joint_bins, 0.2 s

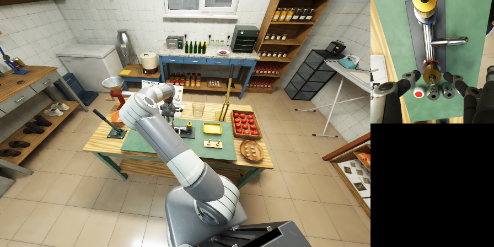R joints -37 57 -54 88 29 76 162, 663 29 169, -4 2 -100, -84 54 4, 56, tips 0 -41 176, 30 124 157, 0 38 178, -30 122 160. Torso joints 850. Base. Head -19 49. Camera 14 131 897, 62 -21 -75, -33 -94 0

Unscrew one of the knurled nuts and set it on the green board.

128 128 128 128 128 128 128 81 128 132 128 128 128 128 128 124 128 128 127 129 128 128 128 128 128 128
